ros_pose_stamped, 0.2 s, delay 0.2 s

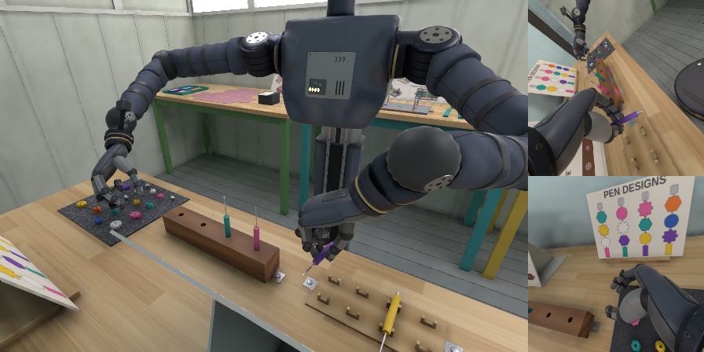R 540 -325 81, 9 74 -67, 97 -21 -10, 32, tips 15 23 124, 24 70 125, 6 70 125, -10 40 66, -21 39 60. L 524 121 81, 2 -2 -100, 11 99 -2, 6, tips 15 -36 124, 23 -57 126, 7 -57 125, -9 -41 58, -21 -41 52. Base. Camera 885 203 407, -79 -41 -46, -45 89 -3
right_pose: {position: {x: 0.5401, y: -0.3254, z: 0.0815}, orientation: {x: -0.724, y: -0.558, z: -0.287, w: 0.287}}
right_gripper: {position: 0.0319}
right_thumb: {thumb_x: 0.0151, thumb_y: 0.0234, thumb_z: 0.1245}
right_index: {index_x: 0.0239, index_y: 0.0705, index_z: 0.1255}
right_middle: {middle_x: 0.0060, middle_y: 0.0702, middle_z: 0.1254}
right_ring: {ring_x: -0.0097, ring_y: 0.0398, ring_z: 0.0664}
right_little: {little_x: -0.0209, little_y: 0.0390, little_z: 0.0599}
left_pose: {position: {x: 0.5236, y: 0.1205, z: 0.0813}, orientation: {x: 0.055, y: 0.998, z: -0.009, w: 0.013}}
left_gripper: {position: 0.0060}
left_thumb: {thumb_x: 0.0145, thumb_y: -0.0359, thumb_z: 0.1241}
left_index: {index_x: 0.0235, index_y: -0.0565, index_z: 0.1256}
left_middle: {middle_x: 0.0067, middle_y: -0.0573, middle_z: 0.1252}
left_ring: {ring_x: -0.0095, ring_y: -0.0410, ring_z: 0.0576}
left_little: {little_x: -0.0214, little_y: -0.0407, little_z: 0.0523}
base: {forward: 0.0000, left: 0.0000, turn_left: 0.000}

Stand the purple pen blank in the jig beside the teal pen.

right_pose: {position: {x: 0.5398, y: -0.3257, z: 0.0807}, orientation: {x: -0.724, y: -0.558, z: -0.286, w: 0.287}}
right_gripper: {position: 0.0317}
right_thumb: {thumb_x: 0.0151, thumb_y: 0.0235, thumb_z: 0.1245}
right_index: {index_x: 0.0238, index_y: 0.0704, index_z: 0.1247}
right_middle: {middle_x: 0.0060, middle_y: 0.0701, middle_z: 0.1254}
right_ring: {ring_x: -0.0097, ring_y: 0.0397, ring_z: 0.0663}
right_little: {little_x: -0.0206, little_y: 0.0390, little_z: 0.0601}
left_pose: {position: {x: 0.4944, y: 0.0656, z: 0.1118}, orientation: {x: 0.042, y: 0.986, z: -0.035, w: 0.155}}
left_gripper: {position: 0.0000}
left_thumb: {thumb_x: 0.0158, thumb_y: -0.0476, thumb_z: 0.1203}
left_index: {index_x: 0.0224, index_y: -0.0492, index_z: 0.1230}
left_middle: {middle_x: 0.0061, middle_y: -0.0517, middle_z: 0.1227}
left_ring: {ring_x: -0.0103, ring_y: -0.0427, ring_z: 0.0557}
left_little: {little_x: -0.0213, little_y: -0.0411, little_z: 0.0515}
